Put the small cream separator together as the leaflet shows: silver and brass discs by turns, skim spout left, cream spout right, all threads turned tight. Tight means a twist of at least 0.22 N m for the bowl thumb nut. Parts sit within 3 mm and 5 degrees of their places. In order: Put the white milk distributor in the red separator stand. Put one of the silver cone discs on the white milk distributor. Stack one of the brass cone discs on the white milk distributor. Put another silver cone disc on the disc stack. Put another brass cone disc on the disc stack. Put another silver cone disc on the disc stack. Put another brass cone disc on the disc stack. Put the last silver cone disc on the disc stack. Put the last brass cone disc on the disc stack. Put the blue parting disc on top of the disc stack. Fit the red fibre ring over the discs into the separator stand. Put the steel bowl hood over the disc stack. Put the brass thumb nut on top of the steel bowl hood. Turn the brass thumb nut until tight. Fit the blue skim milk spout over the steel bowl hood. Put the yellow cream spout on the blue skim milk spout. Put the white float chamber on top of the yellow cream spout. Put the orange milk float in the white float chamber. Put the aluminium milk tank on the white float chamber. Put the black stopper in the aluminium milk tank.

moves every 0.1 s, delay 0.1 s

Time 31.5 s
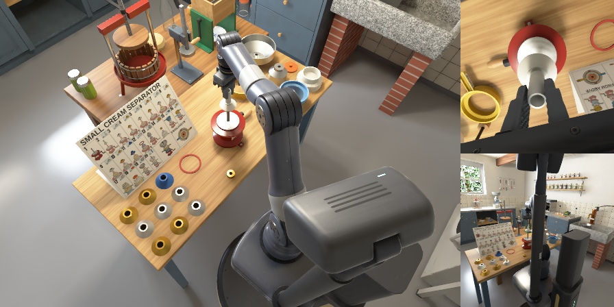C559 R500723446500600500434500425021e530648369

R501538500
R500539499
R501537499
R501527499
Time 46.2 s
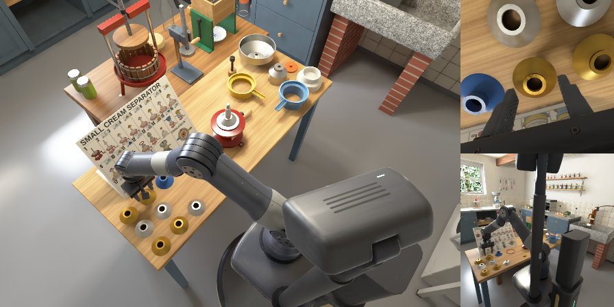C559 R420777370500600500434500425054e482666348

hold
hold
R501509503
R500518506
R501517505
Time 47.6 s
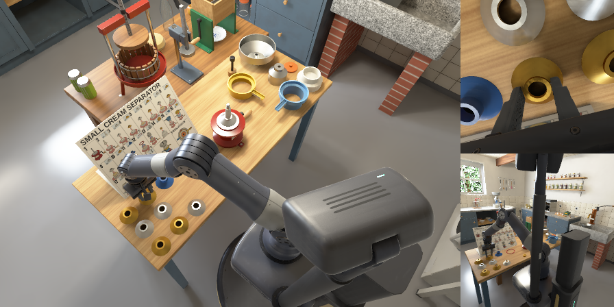C559 R419784372500600500434500425034e479670350

hold
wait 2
R505485503
R510471508
R520467518
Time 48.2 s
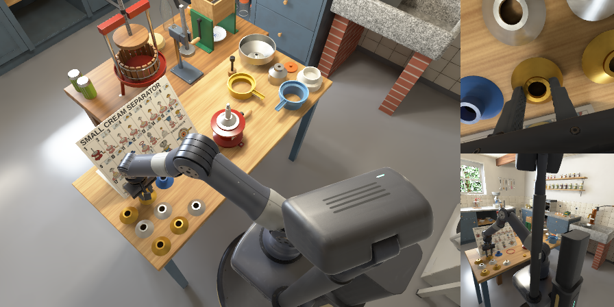C559 R420784372500600500434500425033e480669349

R530469527
R535471531
R537473532
R537474533
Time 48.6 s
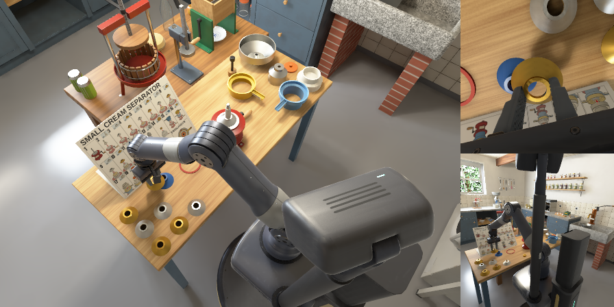C559 R431768383500600500434499425033e492659352

R536474533
R536474532
R537474533
R537475533
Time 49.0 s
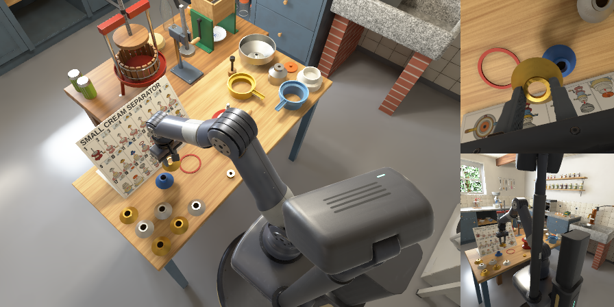C559 R447757397500600499434499425033e504652356

R536475533
R536474533501500500500
R536474532
R537474532
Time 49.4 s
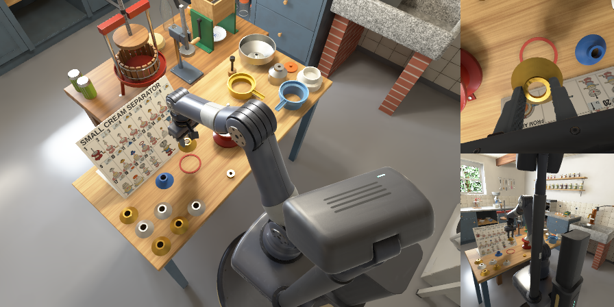C559 R461747410500600499434499425033e514648358

R537474533
R537474533
R536475532
R536475532
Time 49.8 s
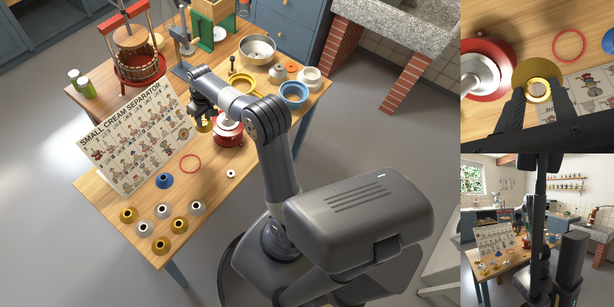C559 R479735426499600500434499425033e523646361

R536476533
R534480531
R530487527
R522500519
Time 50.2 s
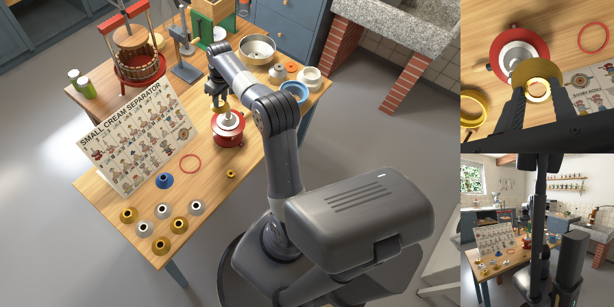C559 R494725440499600499434499425033e528647366

R511511509
R503510502
R501503500
hold
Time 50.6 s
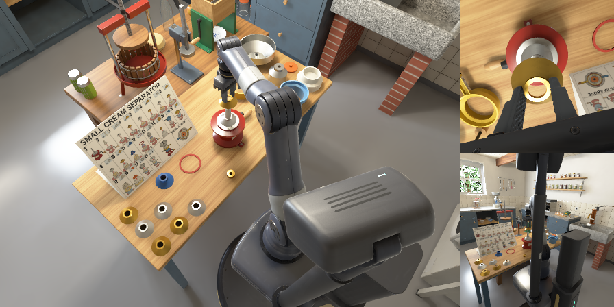C559 R500727446500600499434499425033e530649370

hold
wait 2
R499499498
hold
hold
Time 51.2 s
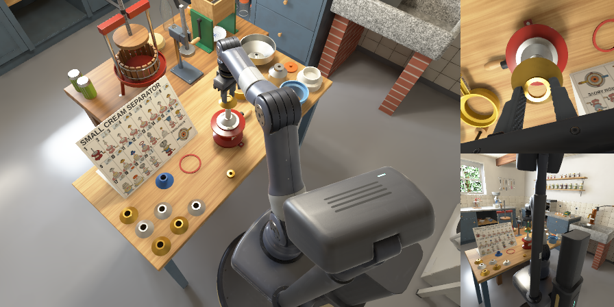C559 R500727446500600500434500425033e530649370

hold
R501514499
R501527499
R501530499
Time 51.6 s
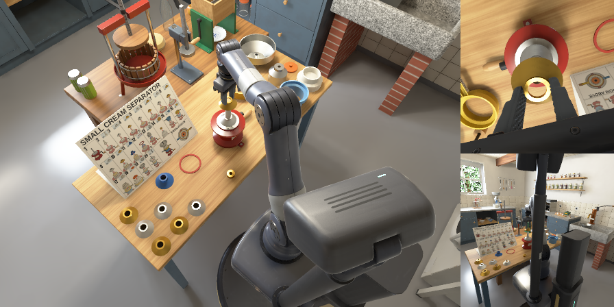C559 R500731446500600500434500425033e529649370

R501527500
R501522500
R501520499
R500525499
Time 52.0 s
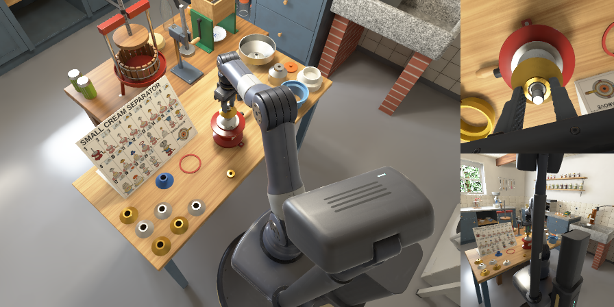C559 R500742446500600500434500425033e528651373

R500530499
R500523499
R501513499
R501505500
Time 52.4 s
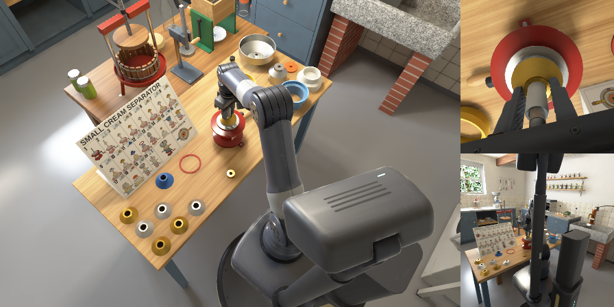C559 R500753446500600500434500425033e527654377

R501501499500500500513
hold
hold
hold
hold
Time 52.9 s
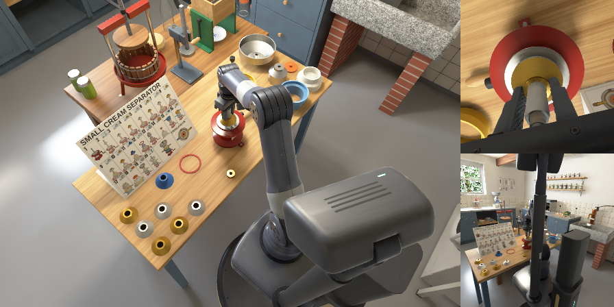C559 R500754446500600500434499425034e527655377

hold
hold
hold
R500484500
R500467500
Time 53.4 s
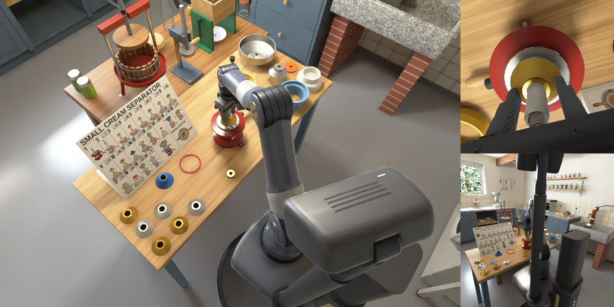C559 R500754446500600500434500425046e527655377

R500454499
R499451496500500500508
R496460487
R493473477
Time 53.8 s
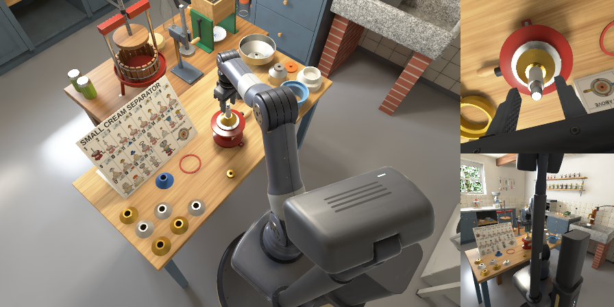C559 R500736445500600500434500425049e529650371

R488491465
R485506457
R484517454
R484522454
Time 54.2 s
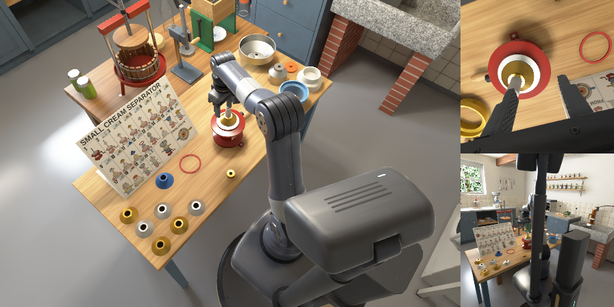C559 R496731434500600500434500425054e529644360

R484524453
R484523454
R484524454
R484523455
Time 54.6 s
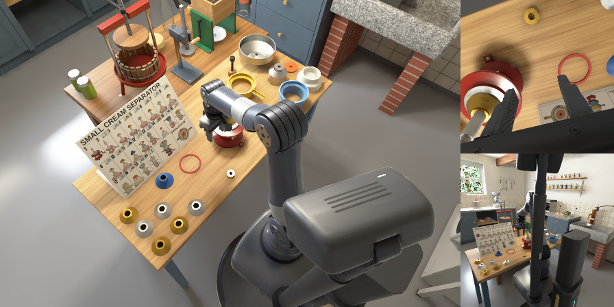C559 R488742411500600500434500425054e528640351

R484523454
R485523455
R485524455
R484523455
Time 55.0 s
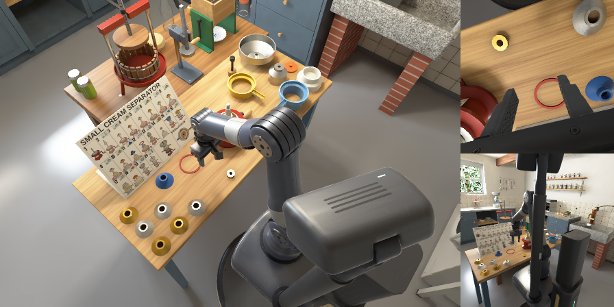C559 R480752391500600500434500425054e526639345

R484523455
R485524454
R485526457
R487529462
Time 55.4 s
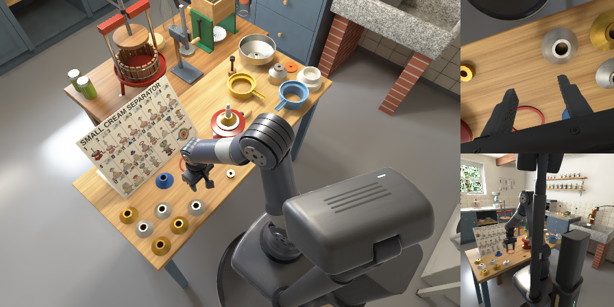C559 R473763371500600501434501425054e519640341

R491530473
R496527486
R498516496
R500505499
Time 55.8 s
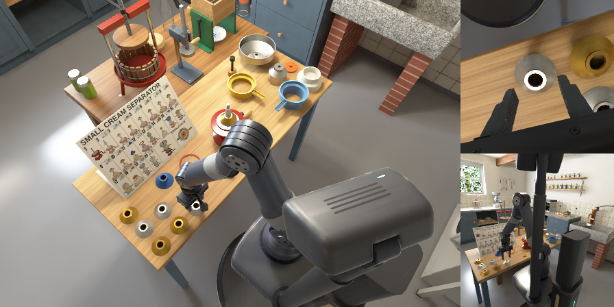C559 R469776359500600501434500425054e508645341

hold
hold
R501499501
hold
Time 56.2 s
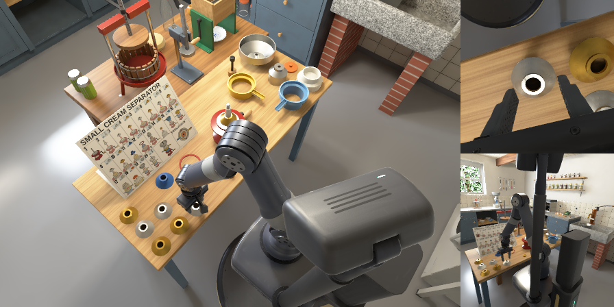C559 R469777358500600500434500425054e507645341

R501499501
R501499502
hold
hold
R501500500
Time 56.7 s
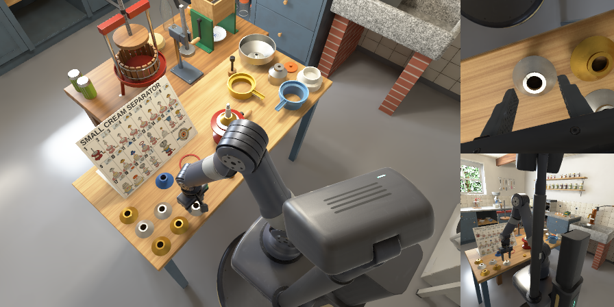C559 R469777359500600500434500425054e507645342

hold
R501505502
R501515505
R501518505
R501514503
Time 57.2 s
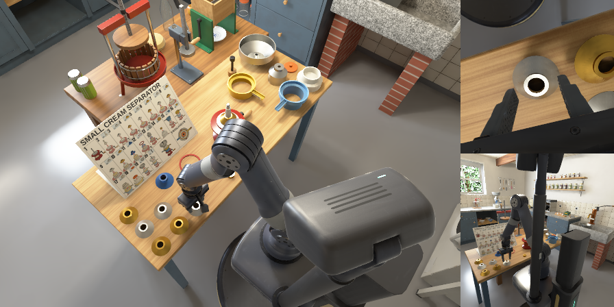C559 R469782360500600500434500424054e505647343

R501507501
R501502500
hold
hold
R501500500500500500467
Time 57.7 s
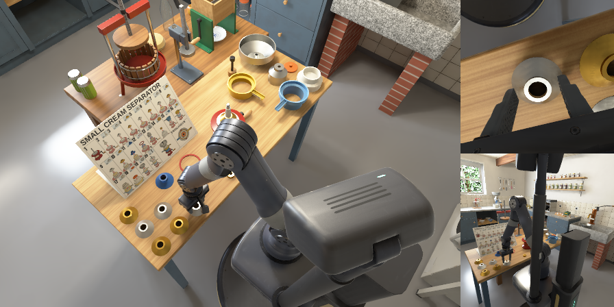C559 R469784361500600500434500425054e502649345

hold
hold
hold
hold
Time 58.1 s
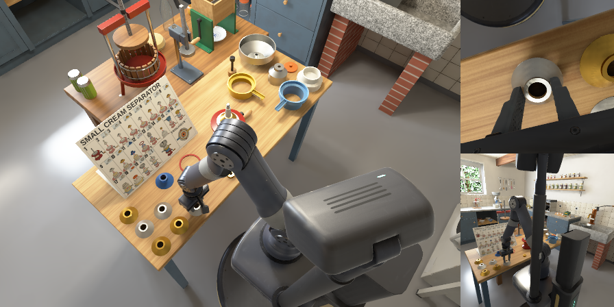C559 R469784361500600500434500425033e501649345

hold
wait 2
R501485502
R503470507
R507461518
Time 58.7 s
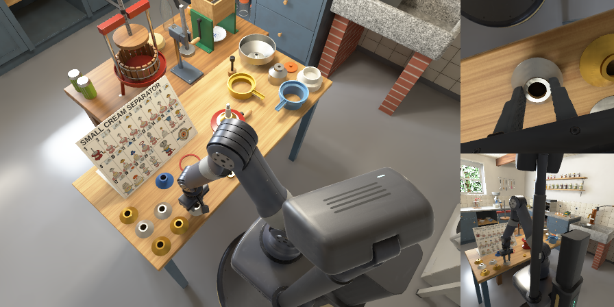C559 R469784361500600500434500424033e503648345

R511462529
R514466538
R516471542
R516472544
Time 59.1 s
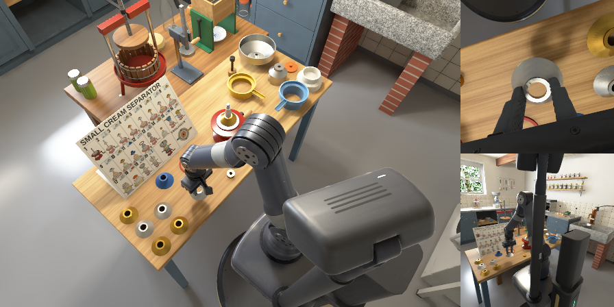C559 R473768370499600500434499425033e517642343

R516473544
R516473544
R516473544
R516473543
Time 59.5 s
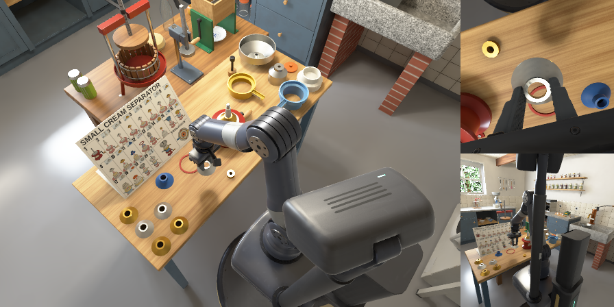C559 R480754392499600500434499425033e525640346

R516473544
R516473544
R517473544
R516474542
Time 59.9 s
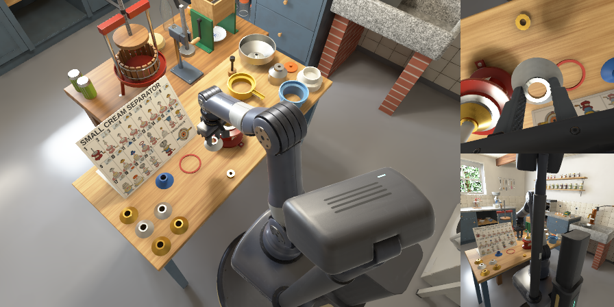C559 R486743409500600500434499425033e528641351

R516473543
R516473544
R516474543
R515478540
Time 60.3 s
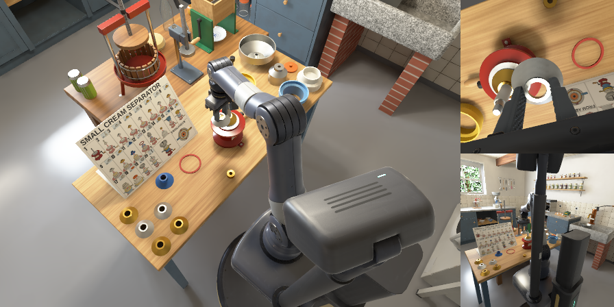C559 R494730430500600499434499425033e530643359

R514486536
R509500524
R504511511
R502509503
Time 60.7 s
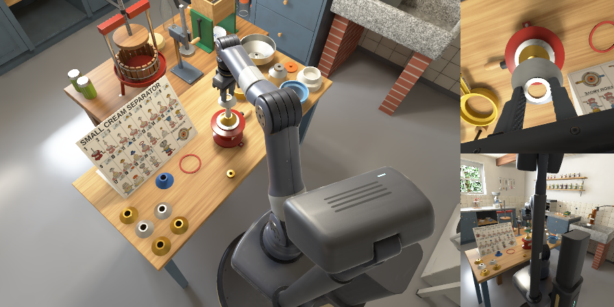C559 R500724444500600499434499425033e530648369

R501503500
hold
hold
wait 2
R500499498
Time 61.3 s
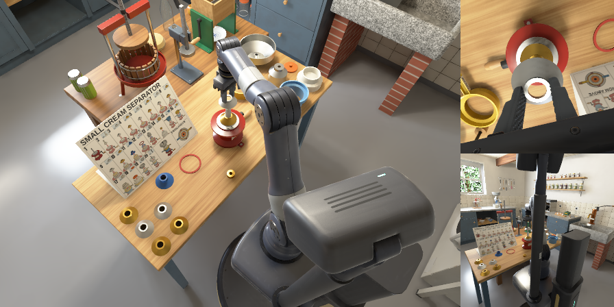C559 R500727446500600500434500425033e529649370

hold
hold
hold
R501512498
R502525498
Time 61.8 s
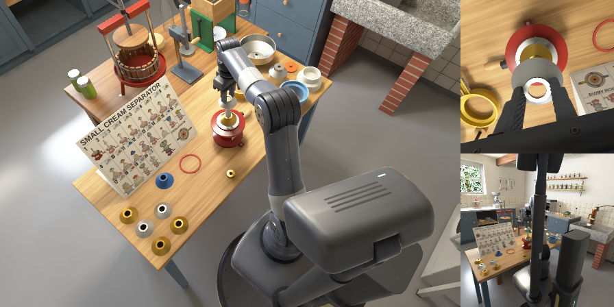C559 R500727446500600500434500425033e529649370

R501530498
R501527499
R501522500
R501518500
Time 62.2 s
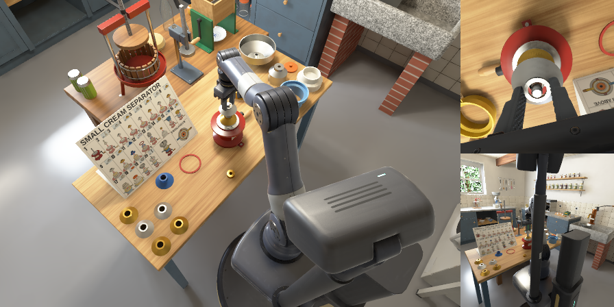C559 R500739445500600499434500425033e529651372

R500522499
R500527499
R500521499
R501512499
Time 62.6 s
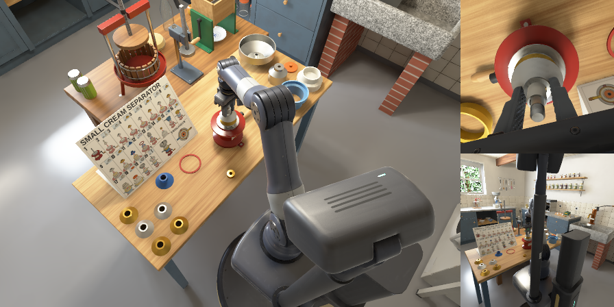C559 R500749446500600500434500425033e527653375

R501504499
R501501500501500500513
hold
R500500499
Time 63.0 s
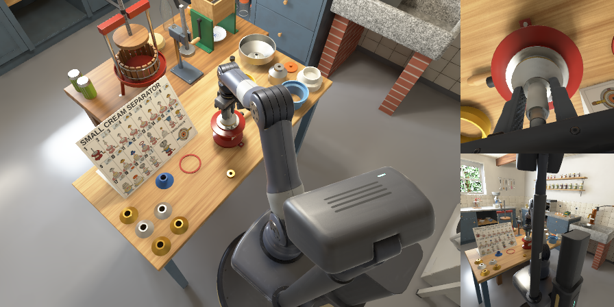C559 R500752446500600500434500425033e527654376

hold
hold
hold
R501483500
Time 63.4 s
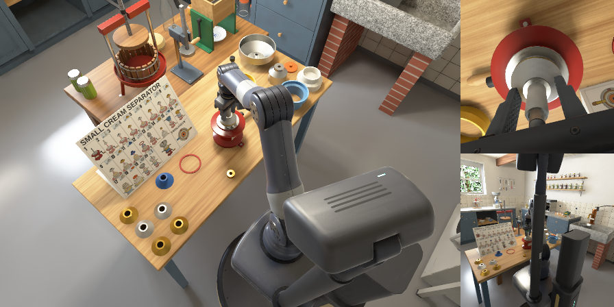C559 R500753445500600500434500425046e527654376

R500465499
R499454497
R498453493499500500508
R493465481
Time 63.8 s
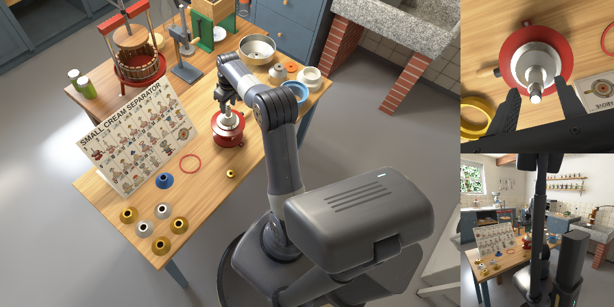C559 R500738445500600500434500425046e528650372

R486481469
R482498458
R480511453
R479518452
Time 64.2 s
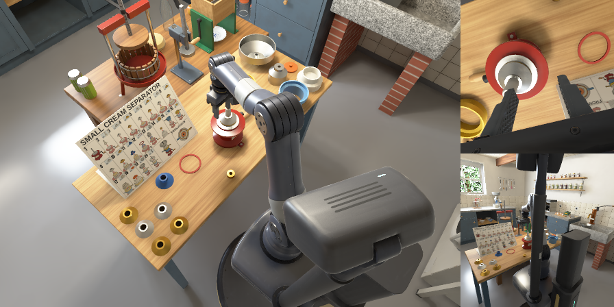C559 R493732430500600500434500425054e529644361

R479520452
R479520452
R480519452
R479519451
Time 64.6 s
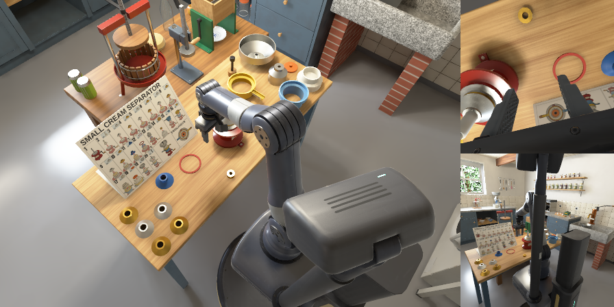C559 R484741409500600500434500425054e528641351

R479520452
R480520453
R480519452
R479519451
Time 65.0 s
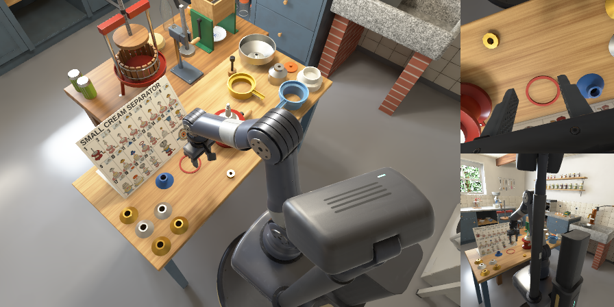C559 R475750388500600500434501425054e525639345

R479520452
R479520453
R479519453
R480520453
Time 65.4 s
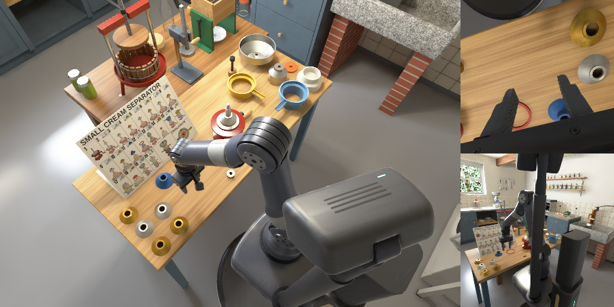C559 R465759367500600501434501425054e519640339

R480521453
R480522455
R481525457
R487528471
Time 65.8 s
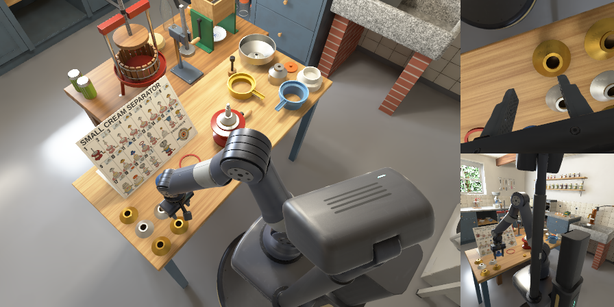C559 R457767349500600501434501425054e509643334

R494527485
R498516495
R500505499
hold
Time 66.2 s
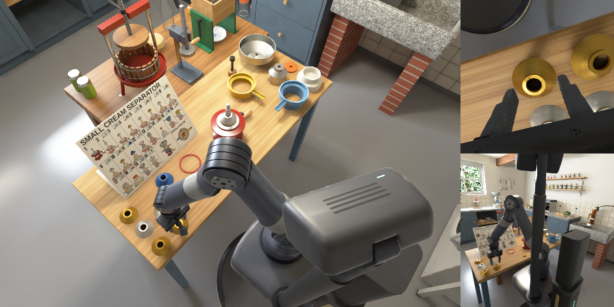C559 R454777340500600500434500425054e499648332

hold
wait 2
R501500502
hold
hold
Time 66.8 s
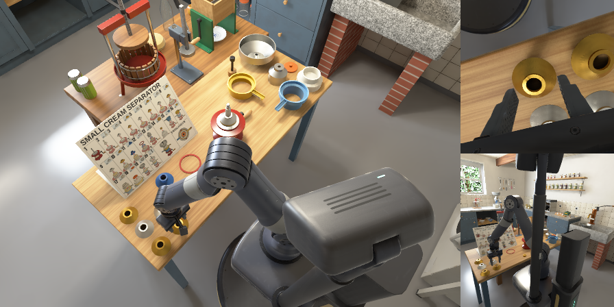C559 R454777341500600500434500425054e499648332

hold
R501508504
R501517507
R501517505
R501511502
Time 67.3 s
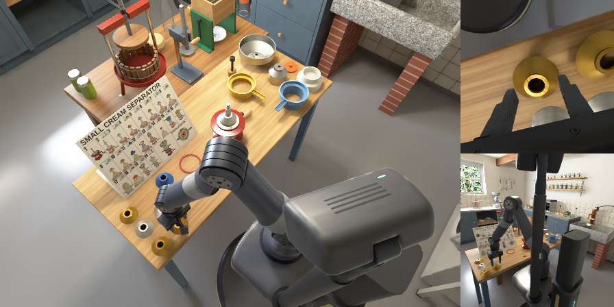C559 R454780342500600500434500425054e496650334

hold
hold
R501499500500500500467
R501500500
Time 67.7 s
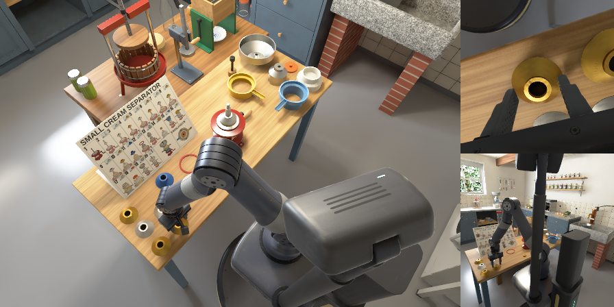C559 R454784343500600500434500425054e494652334

hold
hold
hold
hold
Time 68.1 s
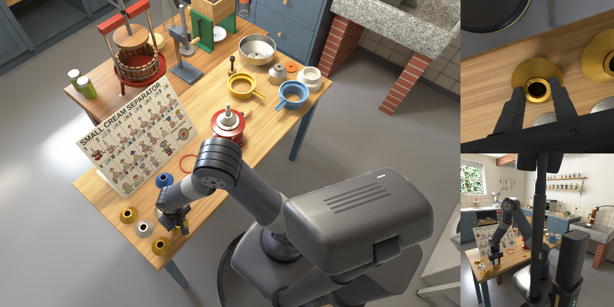C559 R454784343500600500434500425033e494652334

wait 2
R503485505
R506471512
R512467525
R517469538
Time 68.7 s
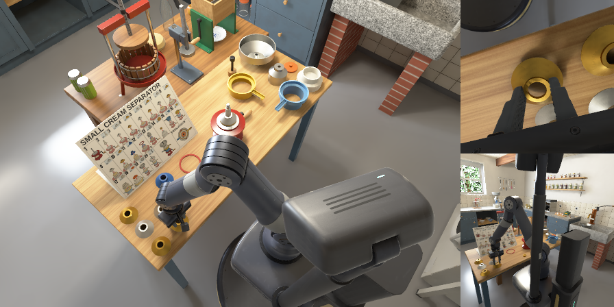C559 R455778345500600500434500425033e499649335

R520472544
R521474546
R521474546
R522474546
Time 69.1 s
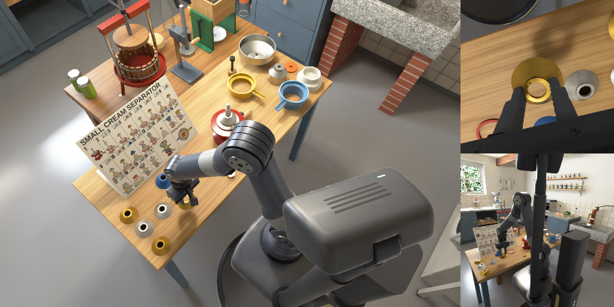C559 R463766363500600500434499425033e512643340

R522474547
R521475547
R521475547
R521475546
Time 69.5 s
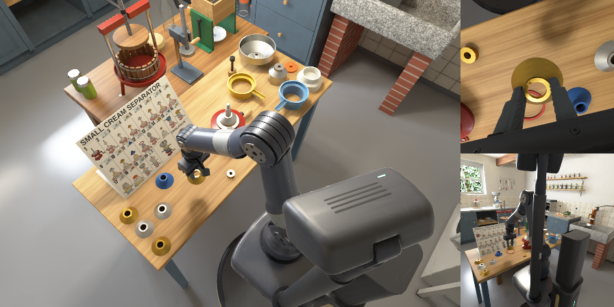C559 R472754383500600499434499425033e521640344

R520475546
R520475546
R521475545
R522475546
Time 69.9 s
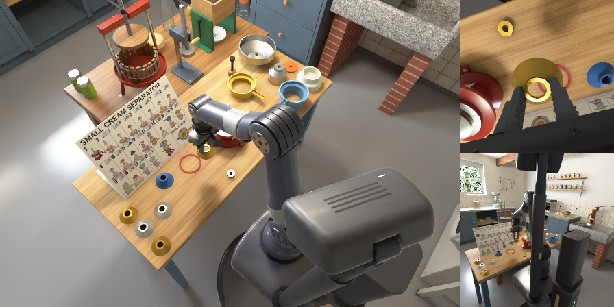C559 R480745401500600499434499425033e526640349

R521476546
R521475546
R521475544
R520476544501500500500
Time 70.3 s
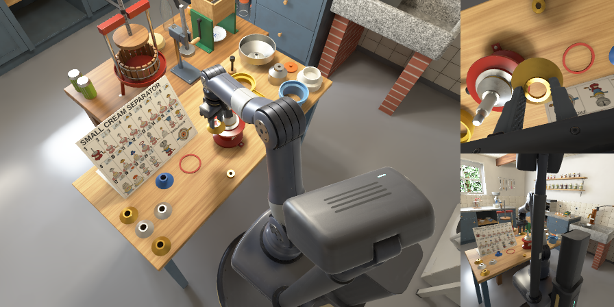C559 R489734421500600499434499425033e529642356

R520480544
R518486540
R513500527
R507512512
